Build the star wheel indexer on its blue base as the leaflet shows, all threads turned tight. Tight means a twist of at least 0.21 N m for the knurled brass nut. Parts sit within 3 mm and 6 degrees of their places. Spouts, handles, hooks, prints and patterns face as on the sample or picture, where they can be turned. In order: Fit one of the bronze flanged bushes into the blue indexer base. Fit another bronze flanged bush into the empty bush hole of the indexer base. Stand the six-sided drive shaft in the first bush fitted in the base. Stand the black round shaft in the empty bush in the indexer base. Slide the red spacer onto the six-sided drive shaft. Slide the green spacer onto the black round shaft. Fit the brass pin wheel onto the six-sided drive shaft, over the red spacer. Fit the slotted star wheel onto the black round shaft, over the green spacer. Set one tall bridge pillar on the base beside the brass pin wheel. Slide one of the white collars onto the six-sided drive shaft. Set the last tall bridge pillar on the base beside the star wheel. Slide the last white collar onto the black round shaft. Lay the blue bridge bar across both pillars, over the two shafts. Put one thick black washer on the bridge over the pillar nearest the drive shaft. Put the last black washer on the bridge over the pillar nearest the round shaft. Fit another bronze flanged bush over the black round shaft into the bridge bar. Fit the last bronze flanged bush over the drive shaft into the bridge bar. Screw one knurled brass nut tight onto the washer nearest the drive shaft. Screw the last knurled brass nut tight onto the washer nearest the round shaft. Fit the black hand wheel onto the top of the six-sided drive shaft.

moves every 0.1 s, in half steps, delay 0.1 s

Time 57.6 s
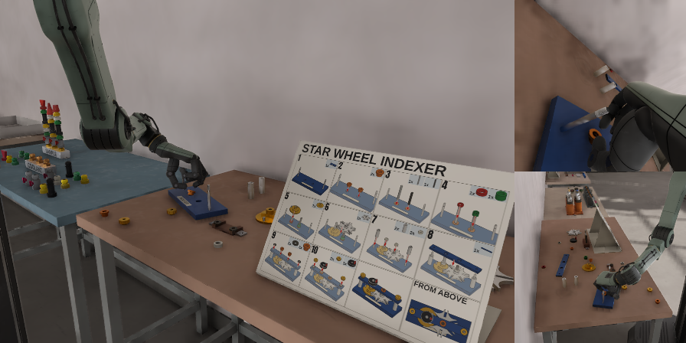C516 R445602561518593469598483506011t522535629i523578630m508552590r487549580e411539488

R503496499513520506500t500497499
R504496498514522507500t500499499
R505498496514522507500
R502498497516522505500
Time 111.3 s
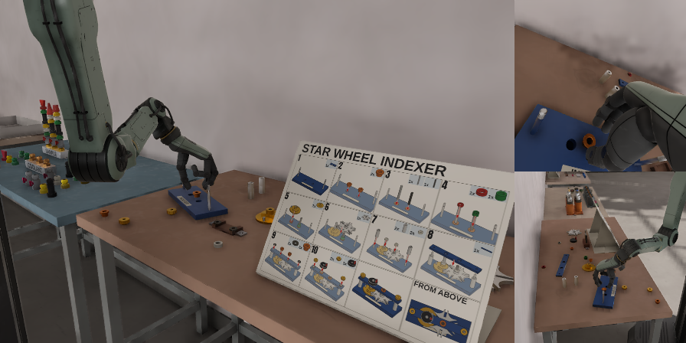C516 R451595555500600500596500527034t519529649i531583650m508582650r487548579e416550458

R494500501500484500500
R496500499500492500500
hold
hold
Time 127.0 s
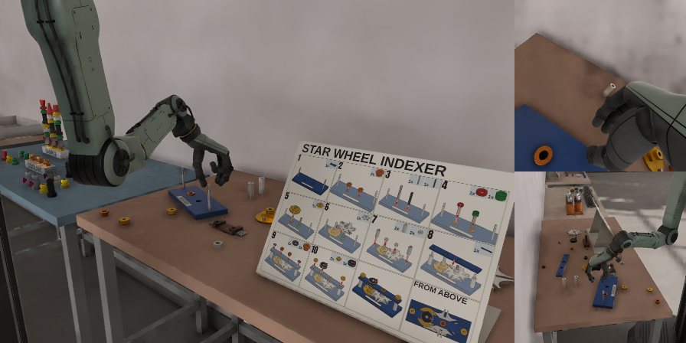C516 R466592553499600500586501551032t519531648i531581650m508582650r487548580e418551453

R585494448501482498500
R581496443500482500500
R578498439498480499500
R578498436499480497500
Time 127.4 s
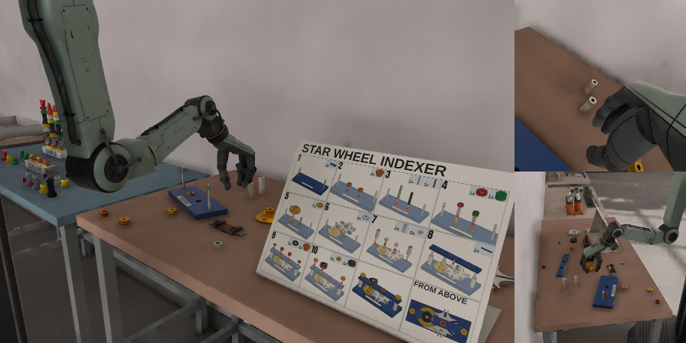C516 R487591540499600500576501565032t519531648i531581650m508582650r487548580e420552447

R576500432501482498500
R571502429501482498500
R567506427498480499500
R564508427498480499500
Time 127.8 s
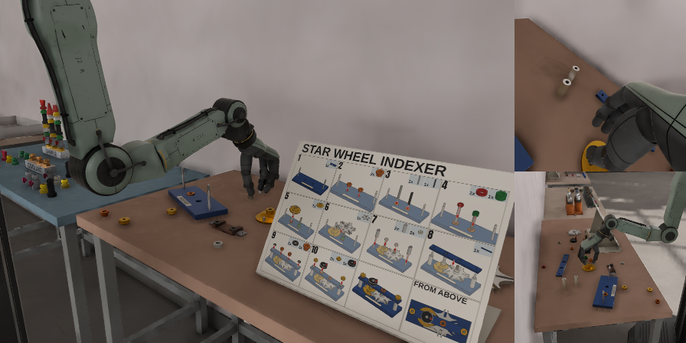C516 R501591527499600501567500574032t519531648i531581650m508582650r487548580e422552445

R561512425498482499500
R553516427498484499500
R544520433498484499500
R531526449498486499500
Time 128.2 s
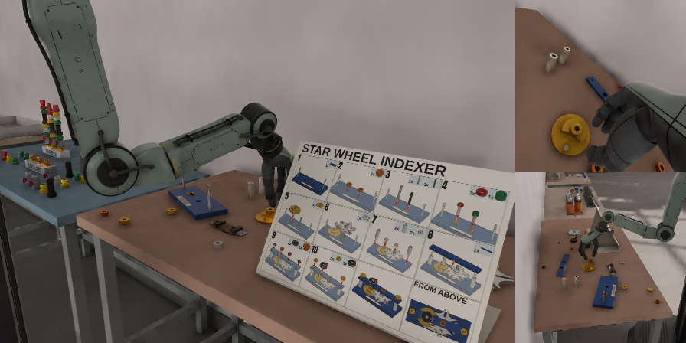C516 R514593510500600500556500583032t519531648i531581650m508582650r487548580e426552444

R521528464500490500500
R510524481500494500500
R504518491498496499500
hold
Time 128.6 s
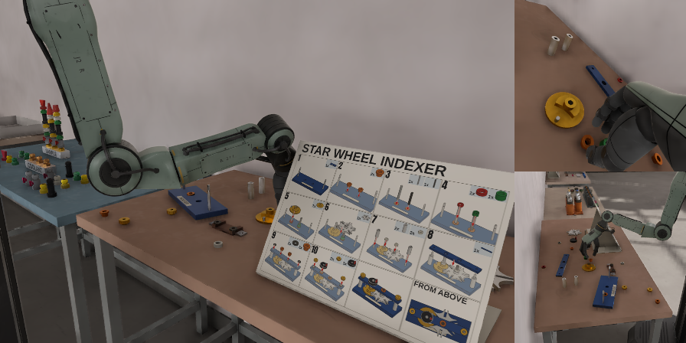C516 R520599502500600501548499587032t519531648i531581650m508582650r487548580e429551443

hold
hold
R493506503
R489510505
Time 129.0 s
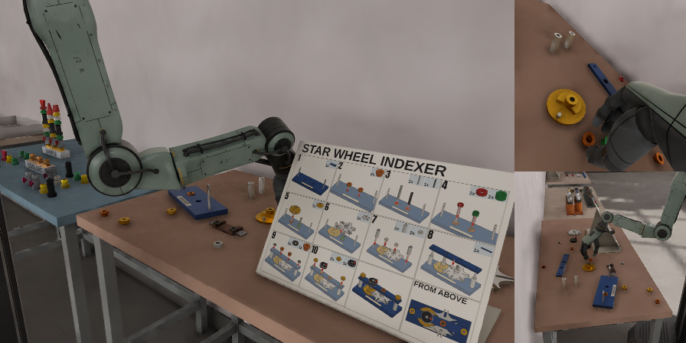C516 R520600501500600500548500588032t519531648i531581650m508582650r487548580e429551443

R493518503
R499524502
R500522500
R500514500
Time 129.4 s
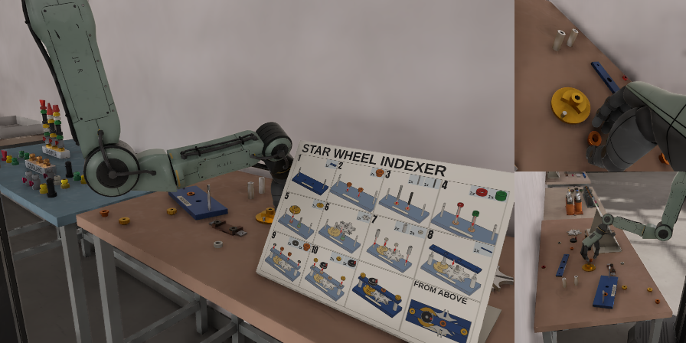C516 R518604502500600500548500588032t519531648i531581650m508582650r487548580e428551443

hold
hold
R500500500
hold
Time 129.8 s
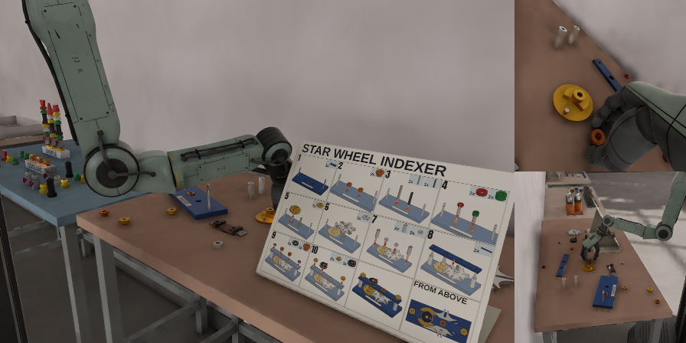C516 R518606502500600500548500588032t519531648i531581650m508582650r487548580e427551443

Rt500501500i500498500m500498500
Rt500504500i500495500m500495500
Ri500495500m500495500
Rt500504500i500495500m500495500
Rt500504500i500495500m500495500
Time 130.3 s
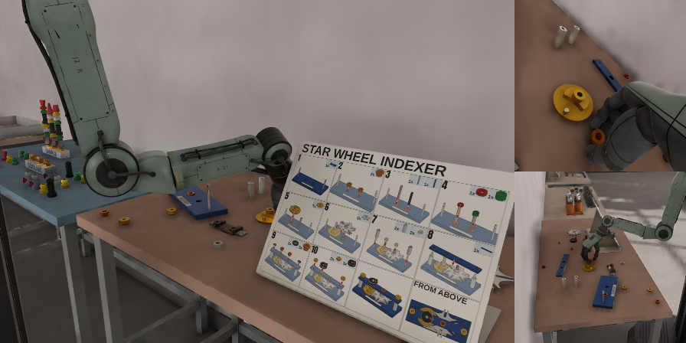C516 R518606502500600500548500588023t519534648i531577650m508577650r487548580e427551443

Ri500495500m500494500
Rt500499500i500494500m500499500
Rt500504499i499498499m500498498
Rt501513497i499496498m500495497r500500497
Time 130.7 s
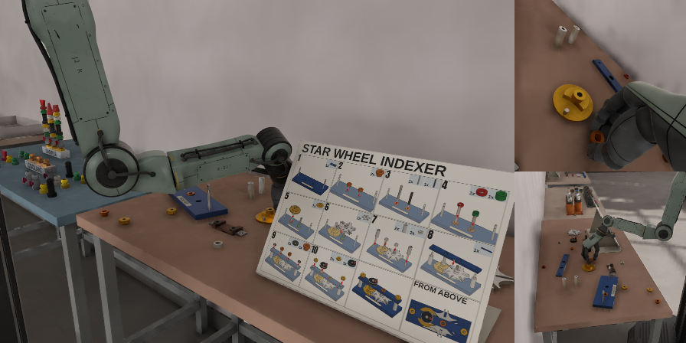C516 R518606502500600500548500588019t519534649i531572650m508573651r487548580e427551443

Rt502520494i498494497m500492496r500500496
Rt501515496i499494498m500494498
Ri499493498m500493498r500500497
Rr500500497
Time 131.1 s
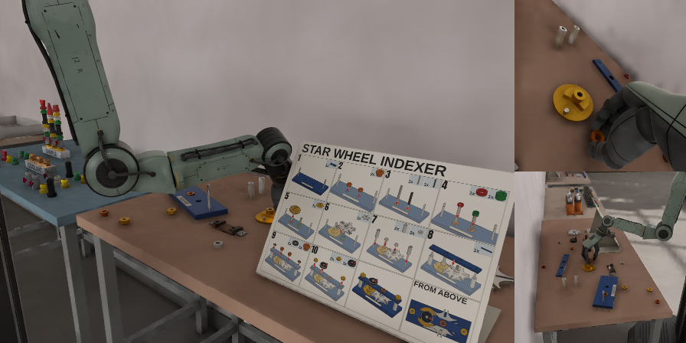C516 R518606502500600500548500588016t520537648i531573650m508573650r487548576e427551443

Rr500500497
Rr500501497
R500498500r500501497
R499490502
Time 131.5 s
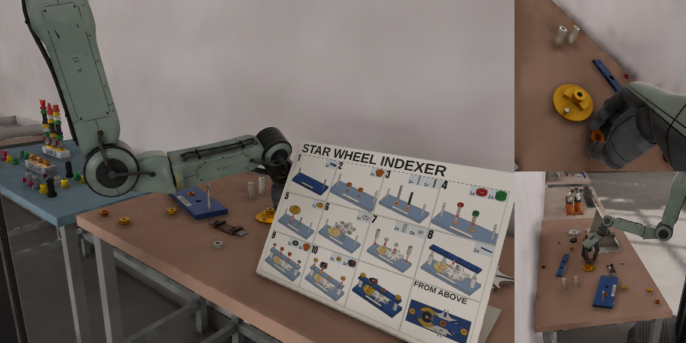C516 R518606502500600500548500588016t520537648i531572650m509573650r487549572e427551443

R498480503500504500500r500501497
R492468516500508500500
R485462531500512500500
R470462550500516500500t501514496m499492497r500502499
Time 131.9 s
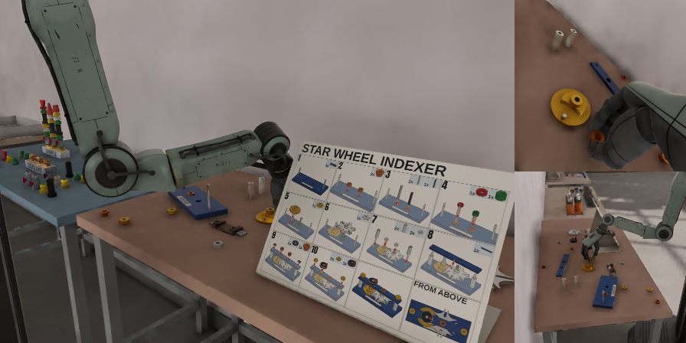C516 R518602503500600500550500586016t520537648i531572650m509573650r486550569e427552443

R456466564500518500500t501516495i498492497m499491496
R444472571500520500500t502518495i498491497m499490496r500501499
R436478573502522501500t502519494i498490497
R429482568502522501500
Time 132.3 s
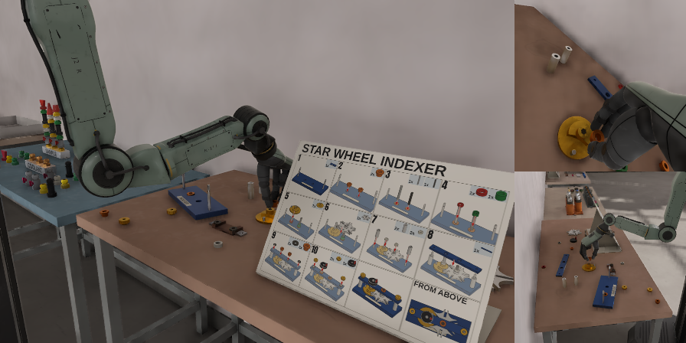C516 R507593518500600500564500577016t520537648i531572650m508573650r486552568e421552443

R428486563500522500500
R423490559500522500500
R418494556502522501500
R415498549502522501500
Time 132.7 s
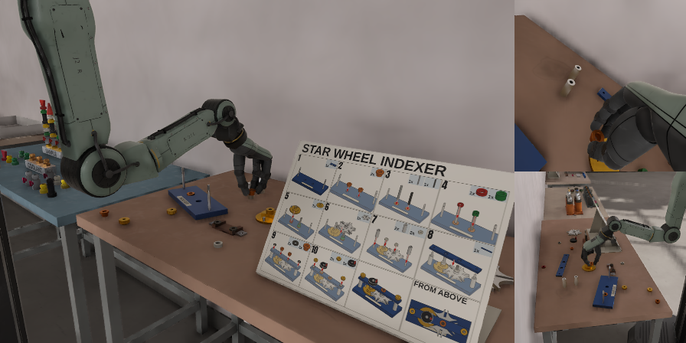C516 R492591531501600499574500567016t520537648i531572650m508573650r486552567e418552443

R413500546501522503500
R412504540501522503500
R410510534502522501500
R416516526502520501500
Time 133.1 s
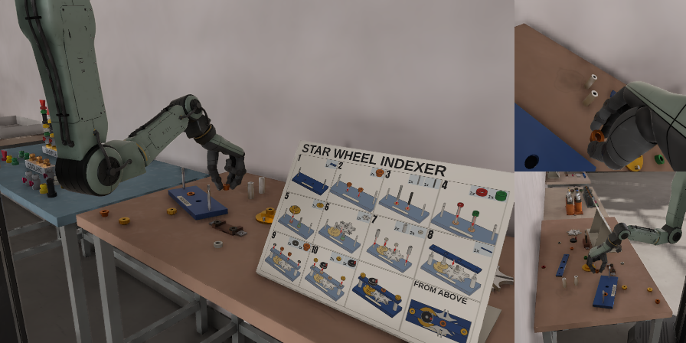C516 R473591541500600500585500553016t520537648i531572650m508573650r486552567e416552444

R427520519501516503500
R444524513499514502500
R460528507499512502500
R479524503
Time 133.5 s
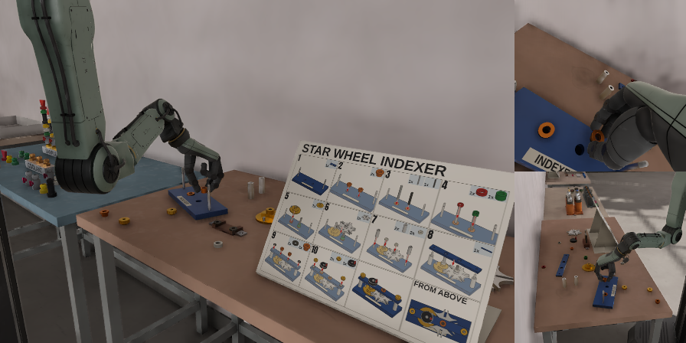C516 R457595545501600500591499541016t520537648i531572650m508573650r486552567e415552445

R493516500501504503500
R498508499t500519494
hold
hold
